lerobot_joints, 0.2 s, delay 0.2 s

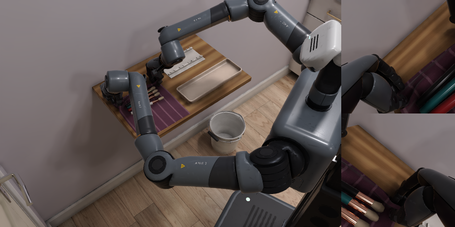R joints 98 48 -100 80 -104 62 -100, 647 -89 867, -6 4 -100, 94 -33 -7, 10, tips 17 32 123, 24 57 125, 6 58 124, -13 41 66. L joints 63 36 -52 77 58 -65 22, 719 82 867, -6 3 -100, -90 44 7, 10, tips 17 -33 124, 25 -59 125, 6 -60 125, -13 -40 67. Torso joints 558. Base. Camera 61 722 1887, 34 -53 -78, -85 -52 -1
{"right_j1.pos": 98.2, "right_j2.pos": 47.9, "right_j3.pos": -99.9, "right_j4.pos": 80.2, "right_j5.pos": -104.3, "right_j6.pos": 62.0, "right_j7.pos": -100.5, "right_grip.pos": 10, "right_thumb_x.pos": 16.9, "right_thumb_y.pos": 31.7, "right_thumb_z.pos": 123.4, "right_index_x.pos": 24.4, "right_index_y.pos": 57.5, "right_index_z.pos": 124.5, "right_middle_x.pos": 5.6, "right_middle_y.pos": 58.3, "right_middle_z.pos": 124.3, "right_ring_x.pos": -13.1, "right_ring_y.pos": 40.5, "right_ring_z.pos": 66.3, "left_j1.pos": 63.1, "left_j2.pos": 36.2, "left_j3.pos": -52.3, "left_j4.pos": 76.7, "left_j5.pos": 57.8, "left_j6.pos": -65.3, "left_j7.pos": 22.1, "left_grip.pos": 10, "left_thumb_x.pos": 17.3, "left_thumb_y.pos": -33.0, "left_thumb_z.pos": 123.7, "left_index_x.pos": 24.5, "left_index_y.pos": -58.6, "left_index_z.pos": 124.7, "left_middle_x.pos": 5.6, "left_middle_y.pos": -59.5, "left_middle_z.pos": 124.7, "left_ring_x.pos": -13.1, "left_ring_y.pos": -40.4, "left_ring_z.pos": 66.7, "t1.pos": 557.6, "forward.pos": 0.0, "left.pos": 0.0, "turn_left.pos": 0.0}

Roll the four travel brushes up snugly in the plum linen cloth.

{"right_j1.pos": 97.8, "right_j2.pos": 47.7, "right_j3.pos": -99.7, "right_j4.pos": 80.0, "right_j5.pos": -102.9, "right_j6.pos": 62.6, "right_j7.pos": -101.5, "right_grip.pos": 0, "right_thumb_x.pos": 17.0, "right_thumb_y.pos": 38.1, "right_thumb_z.pos": 123.4, "right_index_x.pos": 24.2, "right_index_y.pos": 49.6, "right_index_z.pos": 124.6, "right_middle_x.pos": 5.6, "right_middle_y.pos": 50.2, "right_middle_z.pos": 124.4, "right_ring_x.pos": -13.2, "right_ring_y.pos": 40.5, "right_ring_z.pos": 66.4, "left_j1.pos": 63.0, "left_j2.pos": 36.5, "left_j3.pos": -52.3, "left_j4.pos": 77.0, "left_j5.pos": 58.5, "left_j6.pos": -66.6, "left_j7.pos": 21.9, "left_grip.pos": 0, "left_thumb_x.pos": 17.3, "left_thumb_y.pos": -41.0, "left_thumb_z.pos": 123.7, "left_index_x.pos": 23.2, "left_index_y.pos": -48.9, "left_index_z.pos": 124.8, "left_middle_x.pos": 5.6, "left_middle_y.pos": -49.9, "left_middle_z.pos": 124.8, "left_ring_x.pos": -13.1, "left_ring_y.pos": -40.4, "left_ring_z.pos": 67.0, "t1.pos": 557.3, "forward.pos": 0.0, "left.pos": 0.0, "turn_left.pos": 0.0}
